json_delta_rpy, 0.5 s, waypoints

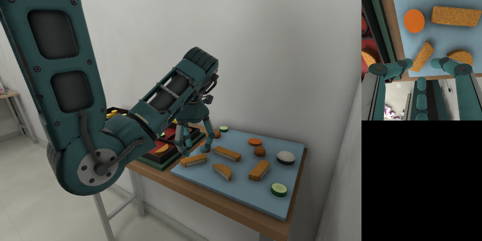R 352 22 65, 0 0 -100, -55 -84 -1, 39, tips 0 -28 152, 24 14 153, -23 14 152. Base. Camera -25 -260 345, 71 60 -38, 61 -78 -9

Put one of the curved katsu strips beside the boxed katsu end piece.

{"arm": {"position": {"x": 0.8, "y": -4.8, "z": -12.7}, "rotation": {"roll": -0.4, "pitch": -0.1, "yaw": -1.6}, "grip": 0.27, "thumb": {"thumb_x": 0.0, "thumb_y": -1.5, "thumb_z": 0.0}, "index": {"index_x": 1.5, "index_y": 1.1, "index_z": 0.0}, "middle": {"middle_x": -1.6, "middle_y": 1.0, "middle_z": 0.0}}, "base": {"forward": -0.1, "left": 0.0, "turn_left": 0.0}}
